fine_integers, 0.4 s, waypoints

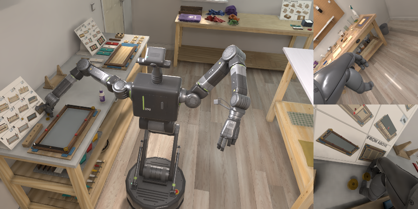R 45 -786 -2, 0 0 -100, -50 -87 0, 10, tips 18 29 106, 18 65 108, 6 45 64, -10 38 58, -22 41 51. L 331 393 271, 0 0 -100, -95 30 0, 46, tips 15 -16 124, 24 -77 125, 6 -77 125, -10 -40 66, -22 -39 60. Base. Camera 1157 217 1119, -77 -15 -62, -19 98 1
4532,-78637,-196,30315,-8114,40,1038,1807,2934,10619,1811,6472,10755,631,4471,6351,-1011,3810,5838,-2179,4060,5146,33095,39335,27130,18584,-25293,42,4588,1481,-1607,12417,2373,-7692,12518,573,-7698,12484,-1025,-3988,6573,-2158,-3891,5977,0,0,0

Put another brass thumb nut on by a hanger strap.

5411,-77980,9728,30973,-5116,52,0,1807,3278,10491,1865,6107,10622,633,4479,6351,-1020,3812,5864,-2119,4082,5189,33080,39305,27154,18581,-25291,36,4522,1490,-1638,12418,2369,-7623,12515,575,-7692,12486,-1036,-4006,6575,-2128,-3913,5905,-2,-4,1
